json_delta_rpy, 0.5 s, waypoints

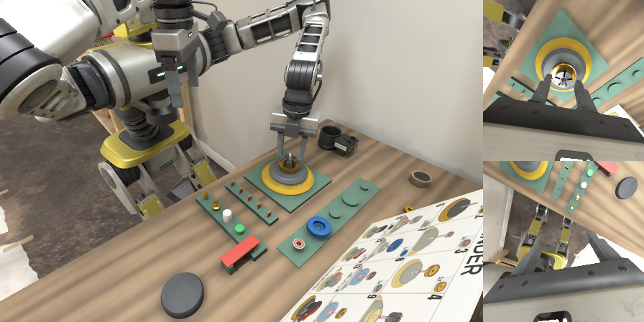R 230 -52 1072, 0 0 -100, 50 -87 0, 92. L 394 131 877, 0 0 -100, 94 33 0, 44. Base. Camera 639 -371 1289, -50 60 -63, 78 63 -1

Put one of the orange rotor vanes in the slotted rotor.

{"right": {"position": {"x": -0.1, "y": -0.1, "z": -0.2}}, "left": {"position": {"x": -51.7, "y": -66.8, "z": -0.9}, "rotation": {"roll": 0.4, "pitch": 0.0, "yaw": -15.3}, "grip": 0.13}, "base": {"forward": -0.1, "left": 0.0, "turn_left": 0.0}}
